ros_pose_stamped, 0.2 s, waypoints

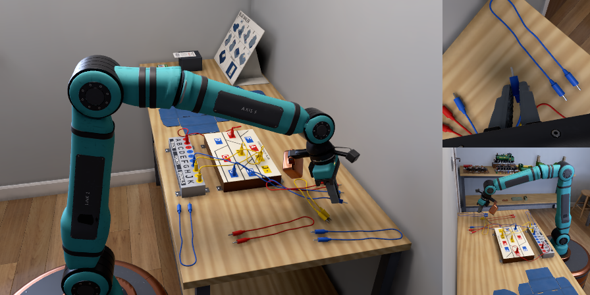R 725 -257 882, 25 -27 -93, -74 -67 -1, 11. Camera 20 -981 1604, 37 78 -51, 90 -43 1
pose: {position: {x: 0.7245, y: -0.2572, z: 0.8822}, orientation: {x: 0.897, y: -0.399, z: 0.174, w: 0.072}}
gripper: {position: 0.0107}

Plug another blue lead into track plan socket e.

pose: {position: {x: 0.6731, y: -0.2494, z: 0.9038}, orientation: {x: 0.831, y: -0.546, z: 0.087, w: 0.058}}
gripper: {position: 0.0001}
